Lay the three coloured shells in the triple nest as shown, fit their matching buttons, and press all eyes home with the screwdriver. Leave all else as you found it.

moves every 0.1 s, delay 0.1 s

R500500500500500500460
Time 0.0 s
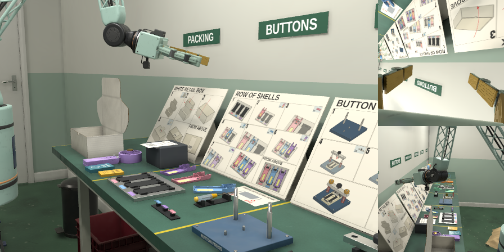C509 R515494601594529483518497598176e405355610

R500501499501501500460
R499502498502503500460
R498504493504510500500
R497507488507518501500
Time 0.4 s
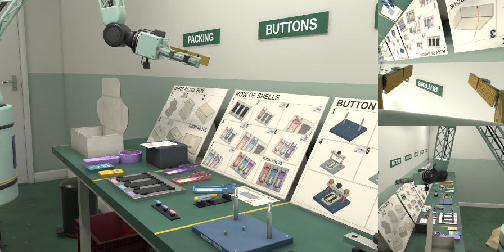C509 R515495600594530481521495598176e406355611

R497510484511525500460
R495511482514529499460
R494512482516531498460
R494511483517532497460
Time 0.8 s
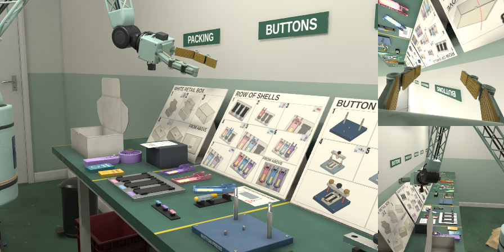C509 R514499593583535456552478582127e407357619

R494512483519533496460
R494513483521535494460
R494513483523536493469
R495514484524536492500
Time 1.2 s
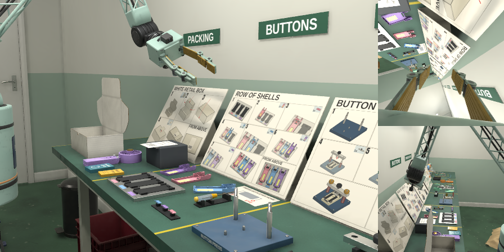C509 R511504586559546434579454539069e409360625

R495513482525537491500
R495514482527537490500
R495514482528538490500
R495514483528538489500
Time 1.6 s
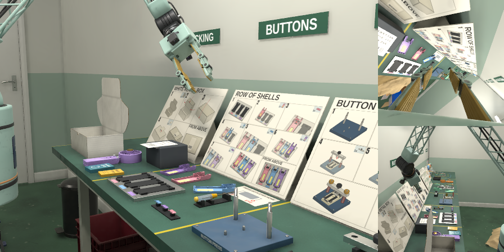C509 R509510578529566431575439474060e412362621

R496515483528538489500
R495515482529539489500
R495515482529539490500
R495516482528540490500
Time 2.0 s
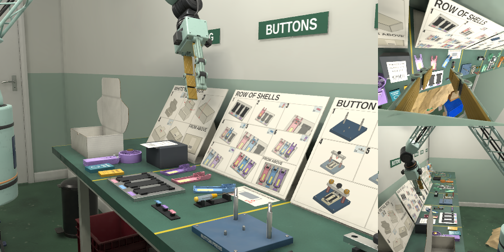C509 R507516571507587452533452419060e415362607

R495516482528541491500
R495516482528542491500
R496516482527541492500
R495517482526542493500
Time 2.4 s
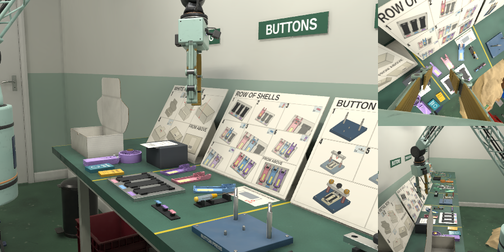C509 R505523564500599486472487405060e416363587

R495517481526543494500
R495517481525543495500
R494518482523542496500
R495519482522542497500
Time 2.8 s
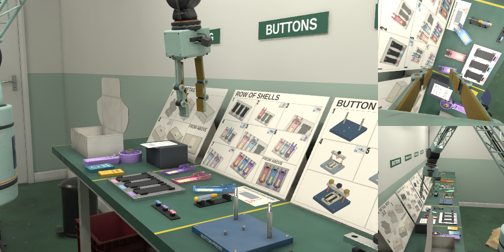C509 R504530557510598518421518442060e415365568

R494518483521541499500
R494518483520541500500
R494520483519541500500
R494523482518541501500
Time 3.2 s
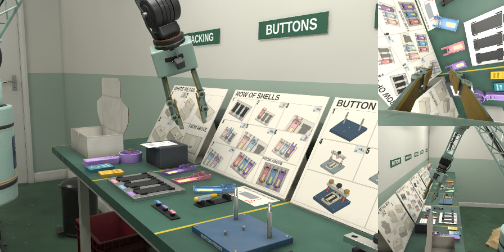C509 R503538550527590534404527505060e414368552

R494529482516540503500
R494535483516539505500
R494541484514537506500
R495543485512533507500
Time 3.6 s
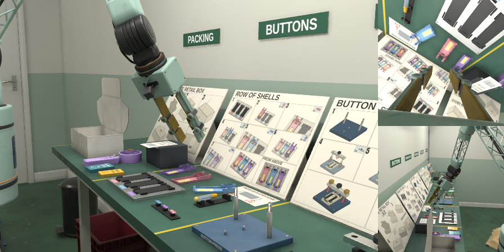C509 R501551542543583535423513563060e416375540

R495539491507523506500
R497531495504512504500
R498519499501504502500
R499511500
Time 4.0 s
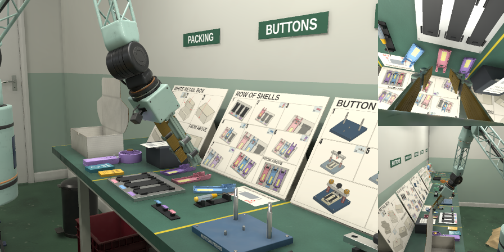C509 R500566539546583531444500583060e423385534

hold
hold
R500500500
hold
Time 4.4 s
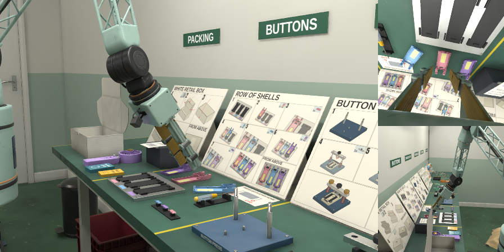C509 R500568539546583531444500583060e424387533

hold
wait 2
R500502502500502500500
R500504503500503500500
R500509503
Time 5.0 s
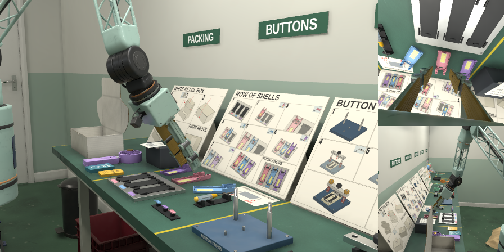C509 R500568539546583530445500584060e424387534

R500514501
R500518500
R500518499
R500513499
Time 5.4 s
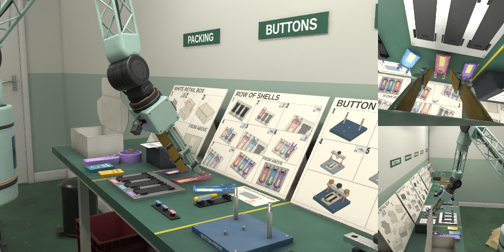C509 R500574540546584530446500584060e427391533

R500507500
R500502500
hold
hold
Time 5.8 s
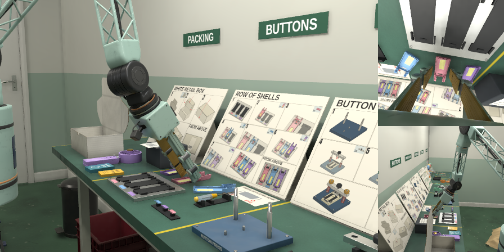C509 R500577540546583530446500584060e429394532

hold
R500500500500500500473
hold
hold
hold
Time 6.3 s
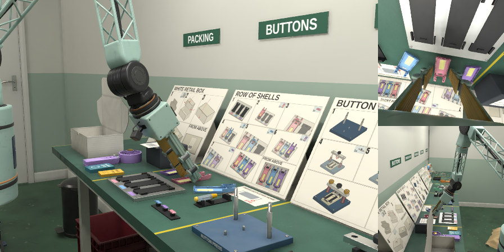C509 R500577540546583530446500584052e429394532

hold
hold
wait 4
R500499500
R500496500
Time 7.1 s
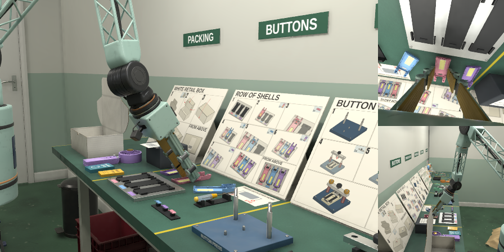C509 R500577540546583530446500584043e429394532

R500491500
R500484500
R499480500500500501500
R497484500
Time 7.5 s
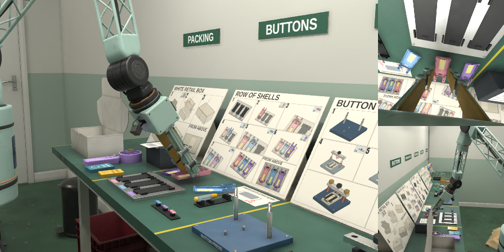C509 R500572540547583529446500584043e427391533

R494492500
R482498500
R469500500501501500500
R457499499
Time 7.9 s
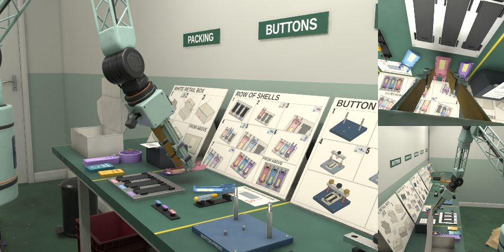C509 R494569539546584529446500584043e424386534

R451500499501501500500
R448500500501501501500
R449501500501501501500
R453502500
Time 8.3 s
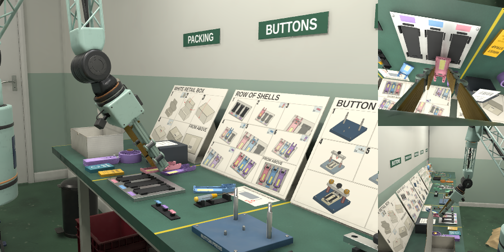C509 R474569539548583528449501586043e416383528

R459501500500500502500
R473501501
R486501501
R496501501
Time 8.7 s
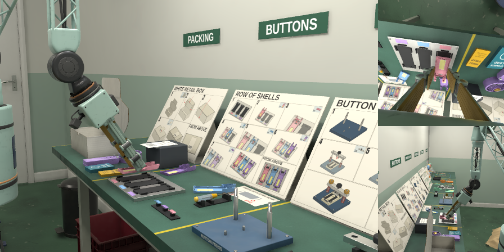C509 R459569538548583527450501587043e410381522

hold
hold
hold
hold
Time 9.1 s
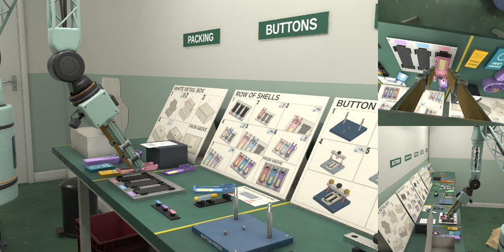C509 R458569539547584528449500586043e410380522

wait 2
R499501500
R499503499
R500506499
R501508500
R500510500
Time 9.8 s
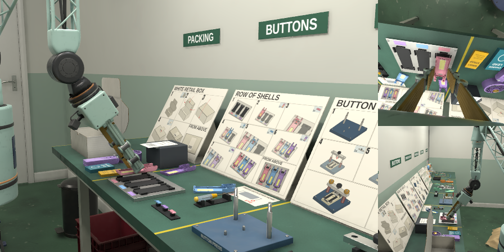C509 R458570538547584528449500586043e411382521

R499510500
R500507500
R500503500
R500501500
